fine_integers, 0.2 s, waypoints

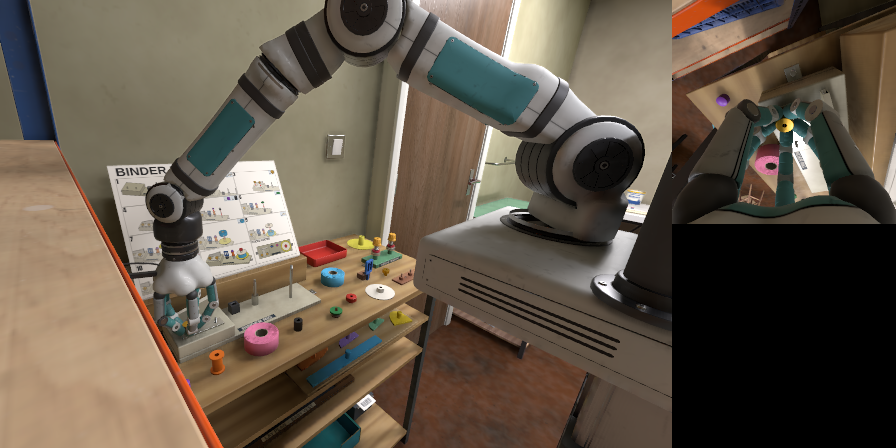R 523 406 62, 0 0 -100, 26 -96 0, 18, tips 0 -16 146, 14 -8 146, 10 14 146, -7 16 146, -14 -7 146. Base. Camera -32 563 458, 68 -66 -31, -68 -73 7
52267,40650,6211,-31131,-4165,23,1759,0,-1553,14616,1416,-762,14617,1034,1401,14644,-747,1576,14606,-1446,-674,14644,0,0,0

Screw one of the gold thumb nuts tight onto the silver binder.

52274,40619,6282,-31061,-4711,39,353,0,-1354,14516,1114,-469,14467,692,1146,14494,-642,1178,14506,-1044,-675,14444,4,0,-2
